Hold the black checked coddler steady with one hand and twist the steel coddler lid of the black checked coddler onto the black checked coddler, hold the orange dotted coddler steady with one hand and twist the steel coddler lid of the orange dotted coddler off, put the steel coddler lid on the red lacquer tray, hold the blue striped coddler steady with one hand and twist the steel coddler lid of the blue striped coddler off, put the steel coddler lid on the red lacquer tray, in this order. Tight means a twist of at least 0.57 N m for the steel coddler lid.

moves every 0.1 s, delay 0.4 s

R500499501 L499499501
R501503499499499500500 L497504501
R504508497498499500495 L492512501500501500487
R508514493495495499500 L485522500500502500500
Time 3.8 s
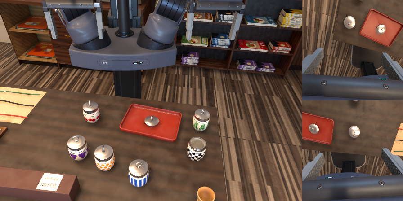C539 R452571396500600500400500495110e410497460 L542571398500600500400500495110e550498475

R512520488490490498489 L480530499500504500483
R515526484485486497500 L475539499500506500500
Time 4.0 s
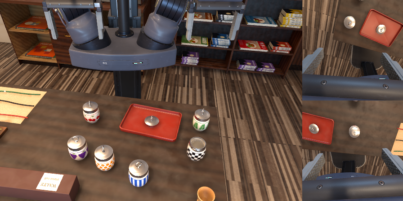C539 R453571395500600500400500494110e410497460 L541571398500600500400500495110e550498474

R519529481482483496493 L471545499499507500481
R521531480480481495500 L468548499499508500500
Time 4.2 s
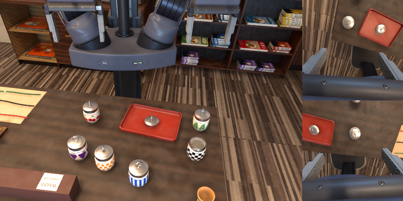C539 R454574394500600497400500491105e411497459 L539576398500600500400500496097e549498473

R522531480480480493494 L468548499500508500481
R523531481480480491500 L468549499500508500500
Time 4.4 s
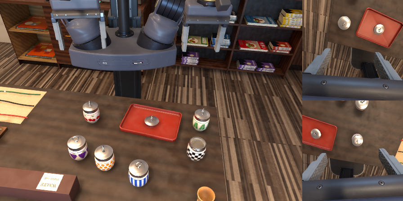C539 R458581389504599484402500479093e411497458 L532586397500600501400500501073e549499470

R524531481481479489494 L467550499499508500480
R523530482482480488500 L469549498499508500500
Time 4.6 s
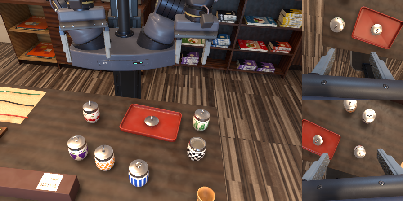C539 R463588385510595471406500465086e412498457 L526596397500600500400500507057e547500464

R523529483483480487495 L470549498500508500489
R522527485485482487500 L473547499500507500500
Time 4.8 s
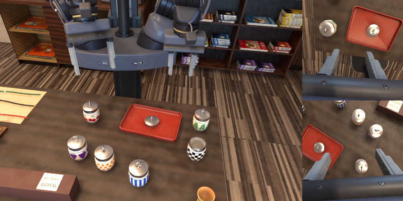C539 R466593381518591463411500455086e412499454 L520604397500600501401500511047e545503457

R520524487488485488500 L477543499499505501500
R516520491492489492500 L485535501499503501500
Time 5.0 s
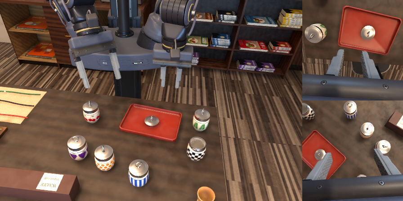C539 R473601376535582454420500439075e413501449 L512618396501600500402500519023e541506450

R511516493495494495500 L493528501
R507509496 L498516501
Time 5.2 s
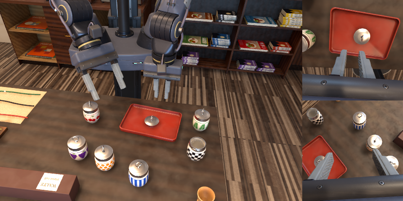C539 R476606373545575452427500432075e412506442 L508626396501600501403501523021e537510442

L500506501
L500500501
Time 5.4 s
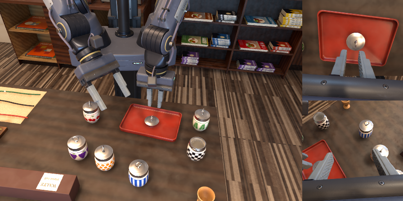C539 R480611371554569452434500425075e410511435 L504635396500600500403500525021e533514436

hold
hold
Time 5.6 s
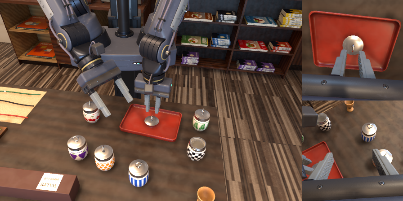C539 R481613370556567452434500425075e411513432 L504638396500600500403500525021e532516434

hold
hold
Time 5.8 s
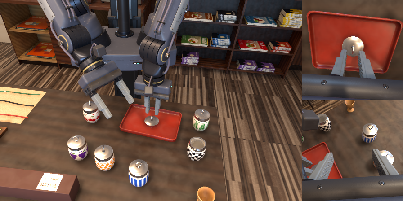C539 R481613370556567451434500425075e412513432 L504638396500600500403500525021e532516434

R500499501
L500499501
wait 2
L500507501500504500500
L500514501500507499500
R500499501 L500519501500506499500
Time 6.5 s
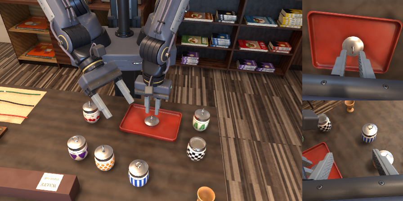C539 R481613370556567451434500425075e411513432 L504638396500600500403500525021e532516434

L500519501500503500500
L500514502
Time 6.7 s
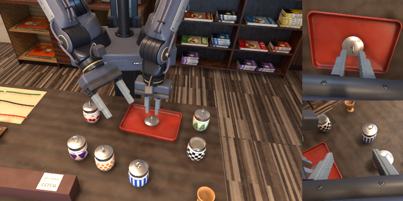C539 R481613370556567451434500425075e411513432 L504639396500600500404500527021e532517433

L500507501500500500478
hold
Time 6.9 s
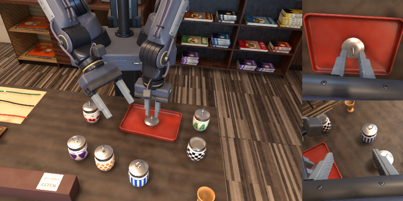C539 R481613370556567451434500425075e411513432 L504644396501600500405501532021e531519431

hold
hold
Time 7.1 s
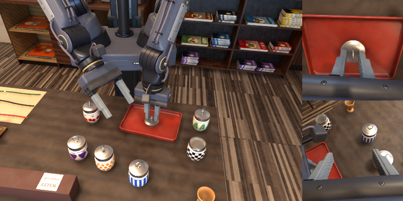C539 R481613370556567451434500425075e411513432 L504647396500600500405500532021e530521429

hold
hold
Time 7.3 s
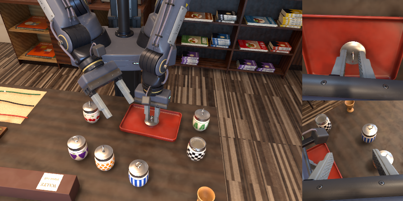C539 R481612370556567451434500425075e411513432 L504647396500600500405500533021e530522428

hold
hold
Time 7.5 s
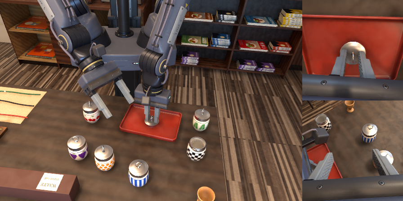C539 R481612370556567451434500425075e411513432 L504647396501600500405500532012e530522428

hold
hold
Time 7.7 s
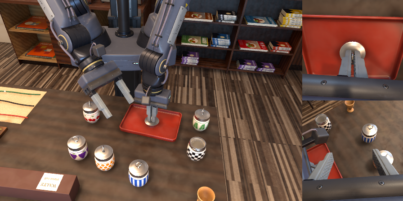C539 R481613370556567451434500425075e411513432 L504647396501600500405500533004e530522428

L500491501
L502482499500498500500
L508475492500490500500
R502500501 L517473484500480500500
R508503501500499500500 L525474475500468500500
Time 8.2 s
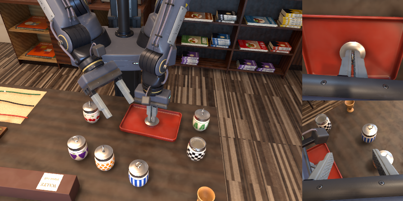C539 R481613370556567451434500425075e411513432 L504647396501600500405500532004e530521429

R515507501499499499500 L531476469500458500500
R524511500498498498500 L534480466499455500500
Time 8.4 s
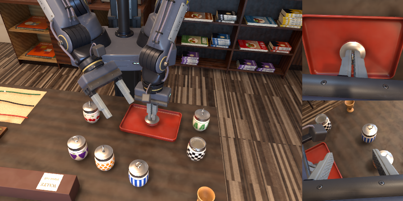C539 R481613370556567451434500425075e411513432 L504642395501600500405500530004e532518432

R533515501498497498500 L535482464499455500500
R540518500497496497500 L535483464500455500500
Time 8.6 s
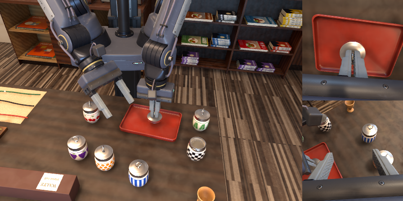C539 R482613370556567452434500425075e413513432 L509637391501600500401500512004e534517434

R545520500497495496500 L535485465500456500500e504512489
R547522500497495496500 L533488466499461500500
